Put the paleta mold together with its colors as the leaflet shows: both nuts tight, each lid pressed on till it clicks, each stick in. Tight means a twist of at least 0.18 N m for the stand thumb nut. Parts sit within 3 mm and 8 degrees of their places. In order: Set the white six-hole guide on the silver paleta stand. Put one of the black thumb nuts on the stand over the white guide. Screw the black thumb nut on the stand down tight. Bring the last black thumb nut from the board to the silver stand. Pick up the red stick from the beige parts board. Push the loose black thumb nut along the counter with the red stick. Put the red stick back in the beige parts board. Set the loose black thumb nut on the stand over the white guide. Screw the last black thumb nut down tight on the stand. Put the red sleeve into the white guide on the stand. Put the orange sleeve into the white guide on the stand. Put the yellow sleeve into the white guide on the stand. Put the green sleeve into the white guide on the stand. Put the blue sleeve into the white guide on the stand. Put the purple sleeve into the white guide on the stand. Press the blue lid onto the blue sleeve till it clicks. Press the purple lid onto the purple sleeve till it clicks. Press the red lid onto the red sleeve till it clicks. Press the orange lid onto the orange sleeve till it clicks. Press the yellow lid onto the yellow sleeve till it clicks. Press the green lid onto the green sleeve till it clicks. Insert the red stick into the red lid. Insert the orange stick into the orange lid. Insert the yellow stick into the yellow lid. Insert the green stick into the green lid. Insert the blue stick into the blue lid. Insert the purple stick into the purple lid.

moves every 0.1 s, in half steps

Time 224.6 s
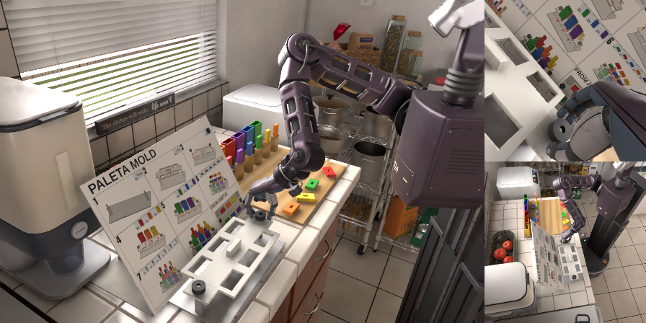C529 R517639440501600500403501522032t512516604i520560605m505561605r492534552l482533546e538549482

R500500500500394502500m501500500l501499502e515546628
R500498498500390502500r500500502e528556635
R500500498500390500500r500500502l500500502e535556622
R500500500500394500500t500504500i500498500m500497500l500501503e535538589
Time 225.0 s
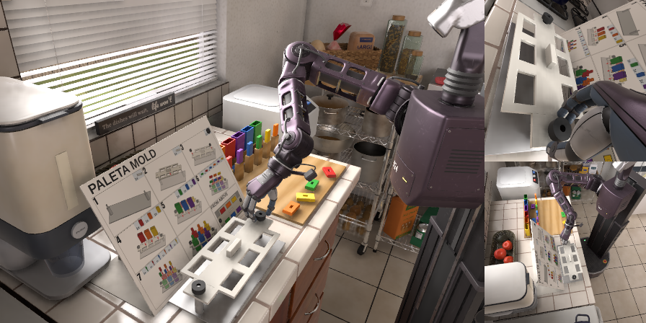C529 R517639440500600501415501448031t512517604i520561605m505561605r492534555l482532548e542559507

R498498500498426501500t500505500i500496500m500495500l500501502
R497498497496466501500t500505500m500495500e513506524
Rt500504500i500496500m500495500
R500500498t500499500i500496500m500495500
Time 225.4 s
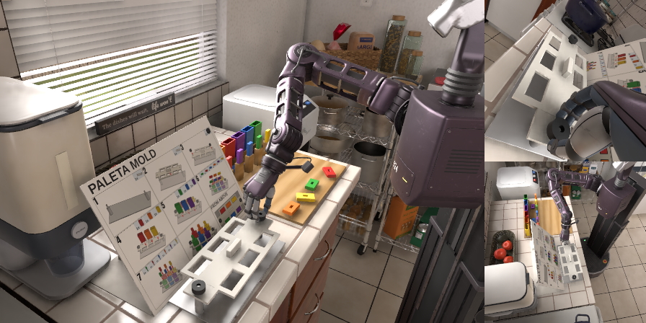C529 R517639440500600500430499428023t512520605i520557605m505555606r492534556l482533550e546561513

R500500498500500500500m499500500
R500500498500502500500t501508499i499499500m500497499
R502500499500534500500t501517496i499496499m500494497r500500498l500500498
R502500500500576498500t502524493i499492498m500490496e484538488
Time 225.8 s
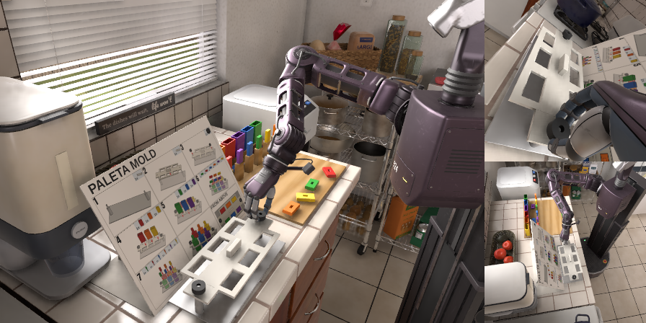C529 R517639440500600500420500440021t512522605i520556605m506555605r492534555l482533549e545563514

R500500498500604500500i499491497r500500497l501500498
R501500496500610500500i498489497m499488495l501500498e460510428
R501500496500612500500r500500498e458466388
R500500498502612500500t504521493r500500498l500500498e465434368
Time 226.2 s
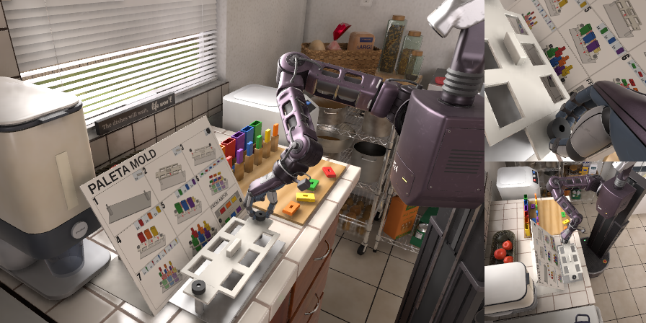C529 R517639440501600499401501513020t511522605i520555605m505554605r492533552l483533547e538565500

R500500498502610500500e481432363
R500500500502610500500t504522493i499491497r500500498l500500498e494444369
R500500500502612500500e502458385
R500500500502612500500m500490496r500500498l500501498e506474403
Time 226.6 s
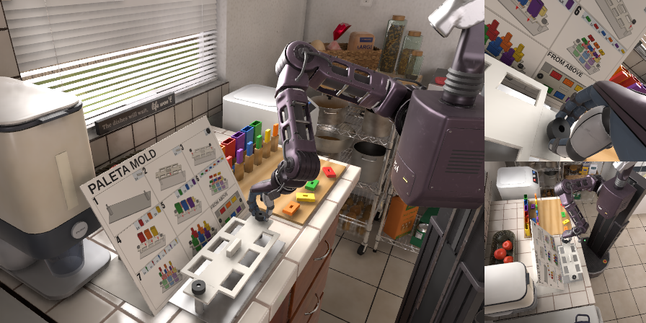C529 R517639440500600499439500579020t511522605i520555605m505554605r492533550l482533545e536553475

R500500500502612500500e508486419
R500500500500608500500t504519494i499492498m500491497e508494436
R499500498500578500500t502508498i499497499m500496499e506498458
R498500500500536500500t500499500i500501500m500501500r500500501l500499501
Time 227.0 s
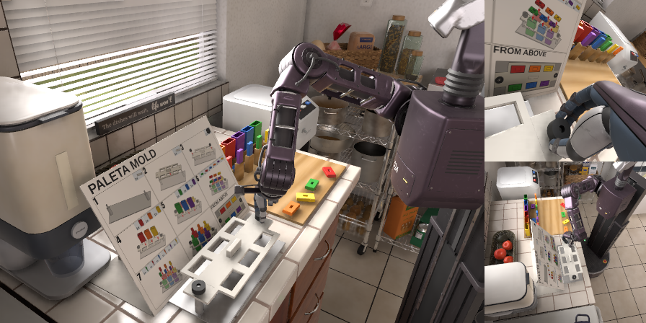C529 R517639440500600500496500600022t511521605i520555605m505555605r492533549l482534544e537551462

Rt500497500i500503500m499502500
Rt501496500i500505500m499504500
R500500498t502497500i500505500m500506500r500500502l500500501
Rt502498500l501499502
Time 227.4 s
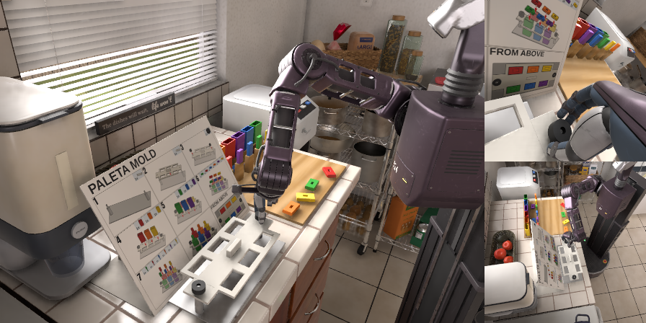C529 R517640440500600500498500600031t512517605i520560605m505560605r492533550l482533545e537551462

Rt501500500r500500504l501500504
Rr500501503l500500503
Rr500501503l500500502
R502498499500484500500r500500502l500500502
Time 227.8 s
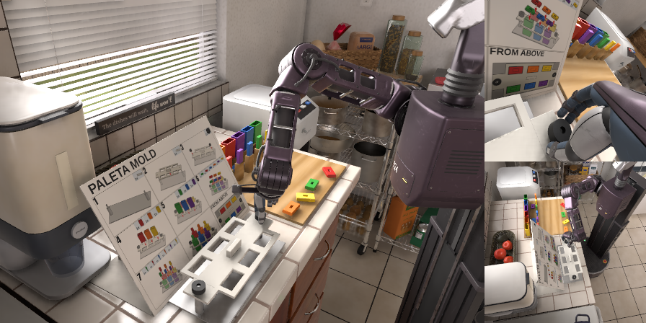C529 R517640440500600500497500600032t512517605i520561605m505561605r492534554l482533549e537551462

R502500500500444500500t500501500e498496526
R500498500500410500500e495498544
R500498500500396500500
R500500498500392502500
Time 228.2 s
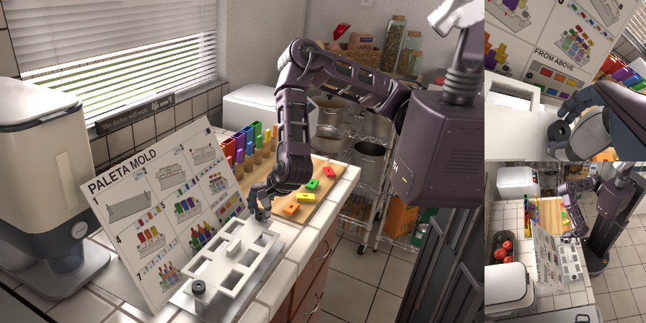C529 R517639440500600500439500579032t512517605i520561605m505561605r492533555l482533550e537550468

R502500499500392500500
R503498497500392500500e502506583
R502498499500392500500e501534620
R500500500500392502500e508546632
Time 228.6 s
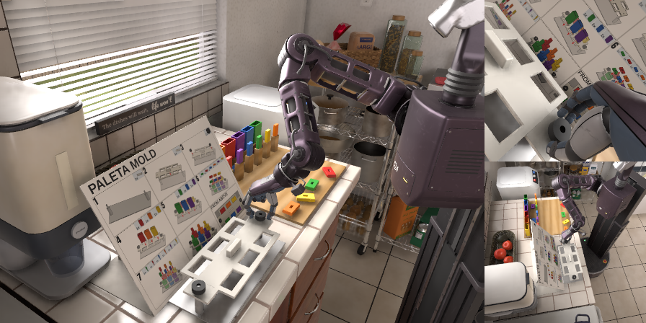C529 R517639440501600500401501514031t512517605i520561605m505561605r492533555l482533550e538550485

R500500500500392502500e521554637
R500500498500392500500e531560630
R500500498500392500500e537548608
R498498500498410501500t500506500i500496501m500495500e533528574
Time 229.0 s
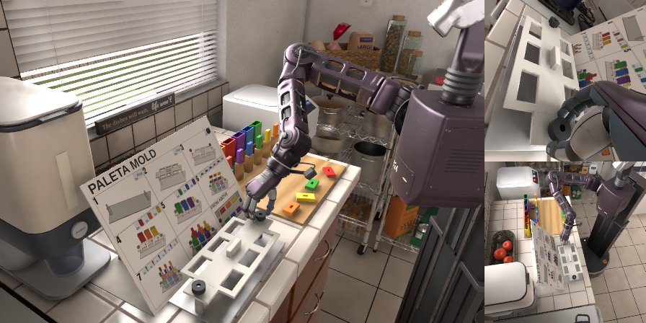C529 R517640440500600501419501442031t512518605i520561605m505561605r492533555l482533550e543560509

R499498498498448501500
R499498498498482500500t500506500i500495500m500495500
Rt500501500i500493500m500495500
Ri500498500m500495500
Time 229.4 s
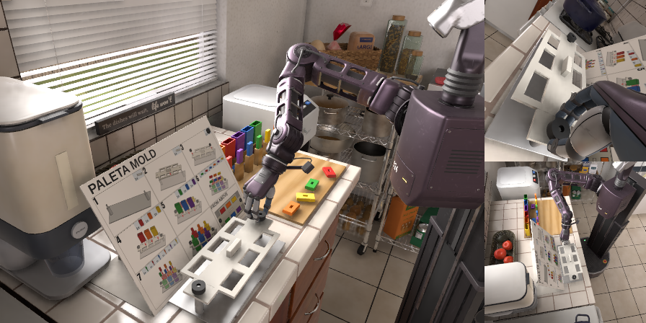C529 R517639440500600500428500430023t512520605i520556606m505555606r492533555l482533550e545561513

R500500498t500504499i500497499m500499499
R502500499500516500500t501513497i499495498m500497498r500501499l500500499
R502502499500554500500t502521494i498491497m500493497r500500498l500500498
R500500498500590500500t503524492i498488496m500490496r500500497l501500498e476538473
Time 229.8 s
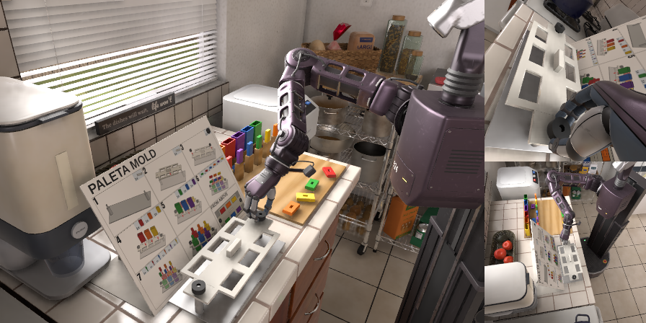C529 R517640440500600500414500450021t511522605i520556606m505555605r492534554l482533548e545564513

R500500498500606500500l501500498e465526444
R500500498500610500500r500500498l501500498e459490409
R501500496500610500500r500500498l500500498e462452381
R500500498502610500500r500500498l500500498e474428366
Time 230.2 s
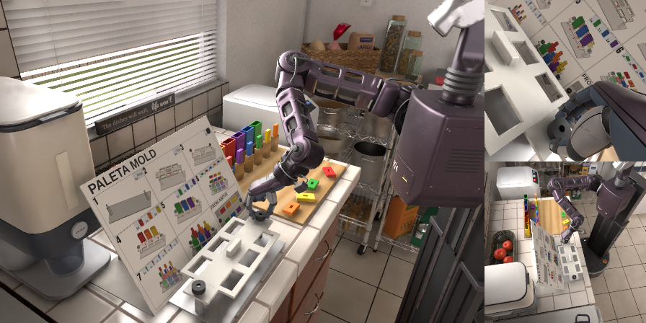C529 R517640440500600499403501524020t510522605i520555605m506554605r492533551l483533546e537563497

R500500498502610500500e489432363
R500500498502610500500t506523492i498489497r500500498l500501498e502438369
R500500500502610500500e507460388
R500498500502612500500e506484417
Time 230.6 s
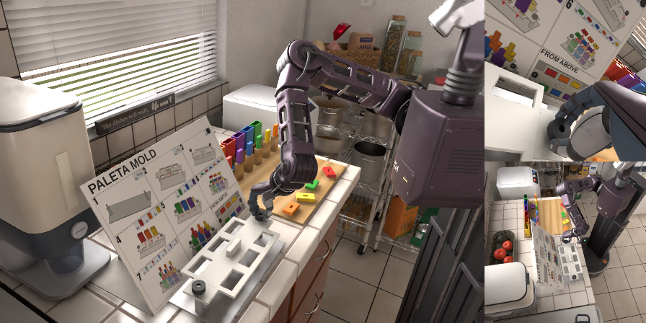C529 R517640440500600500447500585020t511522605i520555605m506554605r492533549l482534544e536551472

R500500500500610498500t506523492r499501499l500501499e505498437
R498500500500592500500t504514496i499493498m499494498r500501499e506500452
R498500500500556500500t500502500i500499500m500499500r500500501l500499500
Rt500498500i500502500m500502500r500499501l500499501
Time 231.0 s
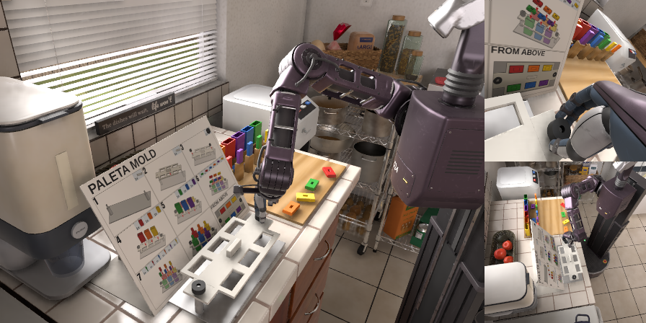C529 R517640440500600500497500600022t510520605i520556606m506555605r492534549l482534544e537551462

R500500500500504500500t500497500i500504500m501504500
R500500500500486500500t501496500i500506500m500506500r500500501l500500501
R500500500500446500500t502497500r500500502l500500502e498496524
R500498498500410500500t502499500i500502500r500500504l500500503e496496540
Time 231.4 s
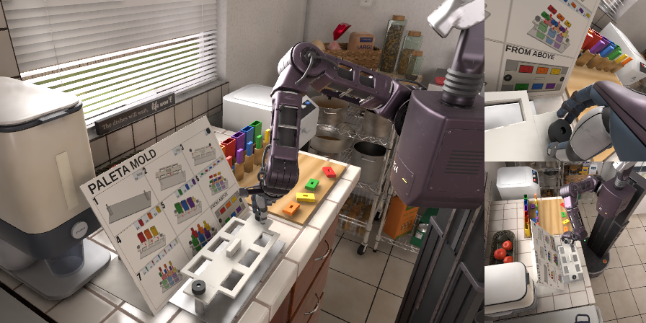C529 R517640440500600500473500596032t511517605i520561606m506561605r492533551l482533546e537551464

R500498498500396500500r500500504l500500502
R500498498500392502500
R502500499500392502500l500500501e507484555
R503500497500392500500r500500501e501506585
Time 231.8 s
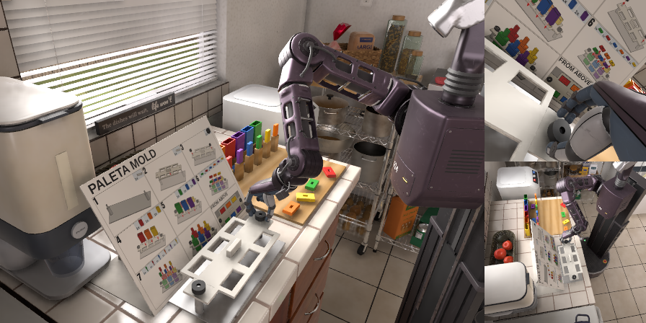C529 R517640440500600500414500551032t512517605i520561606m506561605r492533554l482533547e538548474

R502500499500392500500r500501502l501500503e501532618
R500500500500392500500e509542630
R500498500500392502500r500500501e522552635
R500498498500392502500e532560634
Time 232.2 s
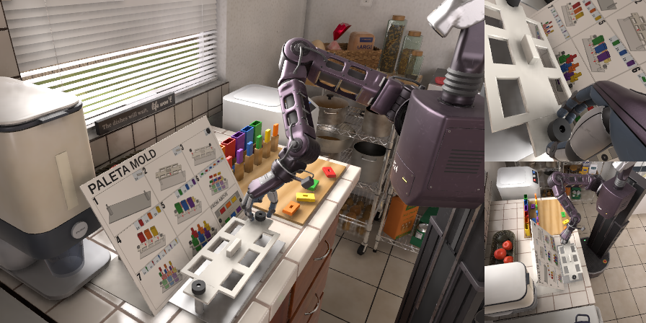C529 R517640440500600501403500476032t512517605i520561606m506561605r492534556l482533550e539555498

R500500498500392500500e538548613
R498500500498406501500t500506500i500494500m500495500e533528574
R497498497498448501500
R499498498498482500500t500506500i500494500m500495500
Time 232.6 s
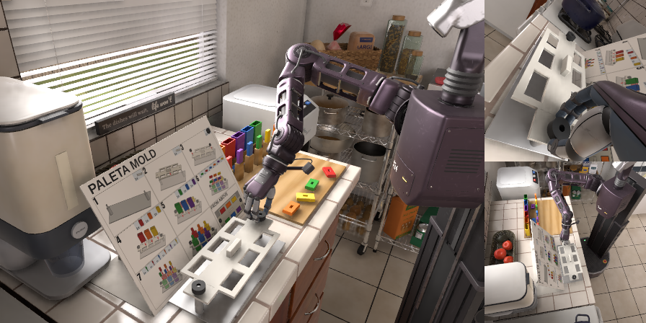C529 R517640440499600500428500430024t512520605i520557606m506557605r492534556l483533550e545561513

Rt500501500i500498500m500495500
Rm500495500
R500500500500500500500t501509498i499495499m500497499r500500499
R500500498500516500500t502517495i499491497m499495497r500500498l500500498
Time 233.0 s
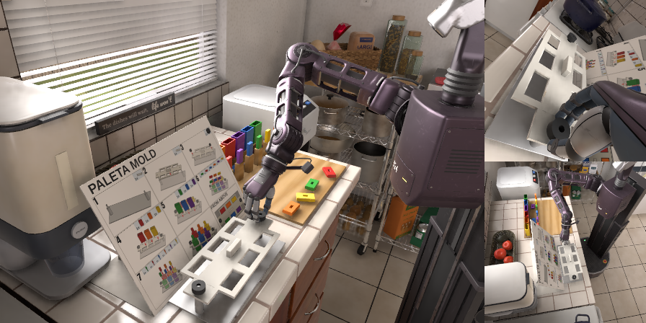C529 R517640440500600500428500430022t512521605i520556606m506555606r492534555l482533550e545561513

R502500499500556500500t502518495m499494497r500500497
R500500500500590500500i498491497l500500498
R500500498500606500500t502517495i498490497m500493497r500500498l500500498e465528444
R500500498500610500500t502519494i498489497m500492497r500500498e459486409
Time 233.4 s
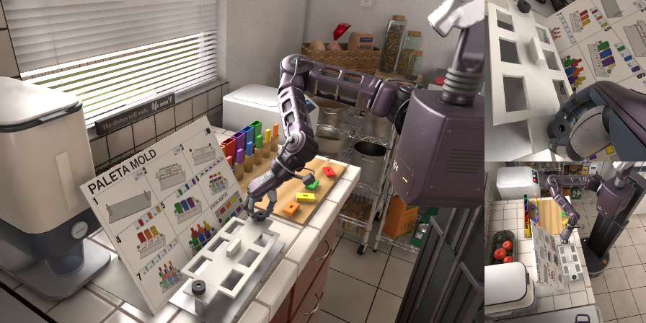C529 R517640440501600499401500485020t512522604i521555605m505555605r492533552l482533547e541568508

R500500498502610500500t503521493i498488497m500492497r500500498l500500498e462448381
R500500498502608500500t504522493m500491497r500500498e474432366
R500500500502608500500r500500498l500501498e488434367
R500500500502610500500r500500498e500446378
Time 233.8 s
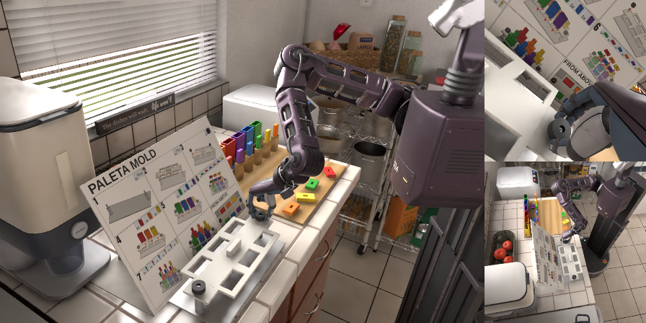C529 R517640440500600499419500559020t511522605i521554606m506554605r492533550l482534545e536556483

R500500500502610499500e505466396
R500500500500610498500r500501498l500501498e507482413
R500500500500610500500e507490430
R500500500500592500500t503514496i498493498m500495498l500500499e507496448
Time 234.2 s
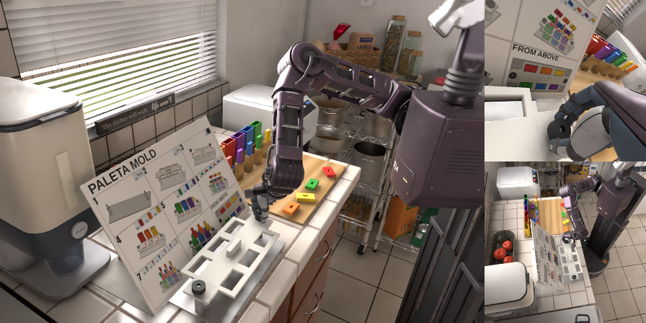C529 R517640440499600500482500598020t511522605i521554606m506554605r492534548l482535543e537552465

R500500500500556500500t501502500i500499500m500499500r500499501l500499501
Rt500498500i500502500m500502500
Rt501497500i500504500m500504500
Rt501495500i500508500m500506500r500500501l500500501
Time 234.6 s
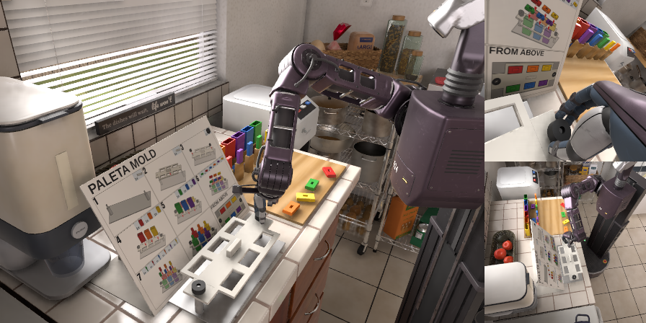C529 R517640440500600500498500600027t510518605i521557606m506557605r492533549l482534544e537552462

Rt502496500i500506500r500500503l500500501
Rt502499500i499503500l501498503
Rt501501500r499501505l501498503
hold
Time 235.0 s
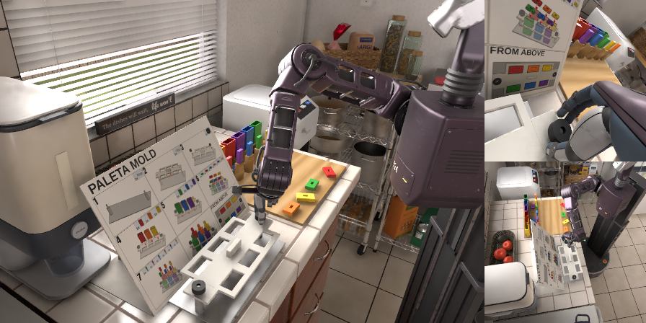C529 R517640440500600500498500600032t512516605i520562606m506561605r492533553l482532547e537552462

Rl500500501
R502498499t500501500l500500501
R502496499500498500500r500500501l500500501
R502498499500464498500l500500501e499498514
R500498498500422498500l500500501e497496538
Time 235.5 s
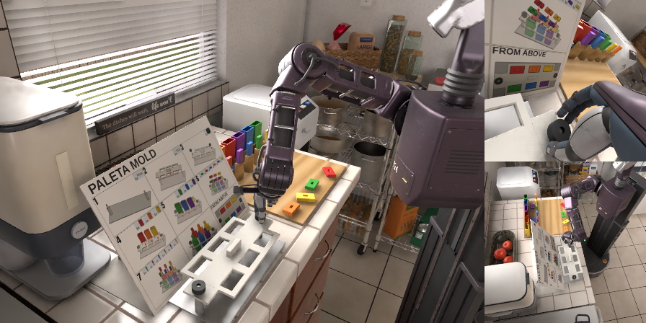C529 R517640440500600500489500599032t512517605i520562606m506561605r491534555l482532549e537551463

R500500498500394500500
R500498498498388501500
R502498499500388502500
R502498499500392500500t500505500i500495500m500496500e501502577
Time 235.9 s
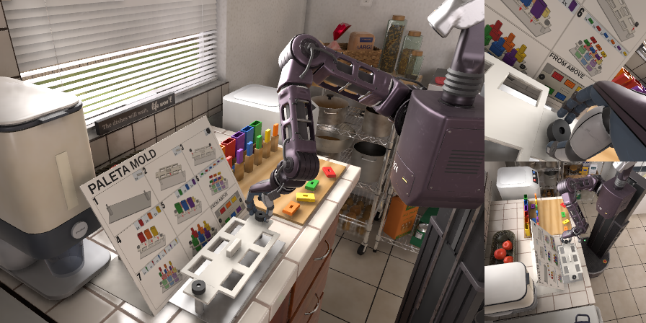C529 R517639440500600500422500563032t512517605i520562606m506561605r491534555l482532549e538547472

R502500499500426500500t500506500i500494500m500495500e497516578
R500500500498466501500t500506500i500493500m500495500
Rt500501500i500493500m500495500
Ri500498499m500495500
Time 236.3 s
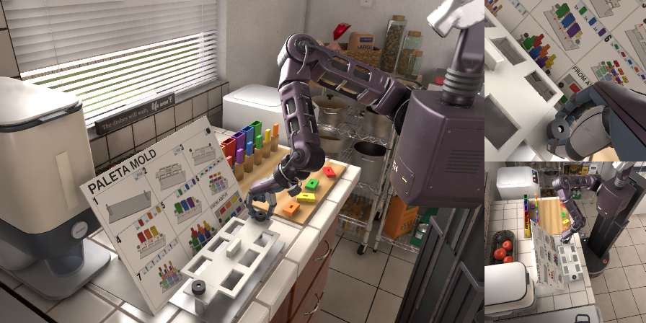C529 R517639440500600499406500533023t513520605i520556606m506556606r491534555l482532549e538550482

R500500498500500500500t500505499i500496499m500499500
R500500498500502500500t501514497i499493498m499496498r500500499l500501500
R500500498500536500500t501519495i499490498m499494497r500500497l501501498
R500500498502578500500e494504441
